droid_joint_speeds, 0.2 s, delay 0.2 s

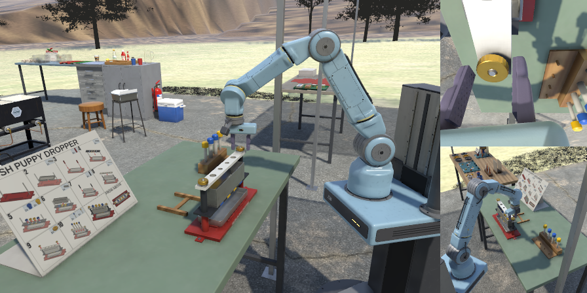R joints 11 26 -5 100 -15 64 77, 537 -127 185, 0 0 -100, 93 -37 0, 43. Torso joints 514. Camera 798 1012 596, -17 -93 -33, -98 19 -2

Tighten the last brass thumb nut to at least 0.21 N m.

[0.41, -0.03, 0.64, 0.10, -0.32, -0.04, -1.73, 0.40, 0.003]
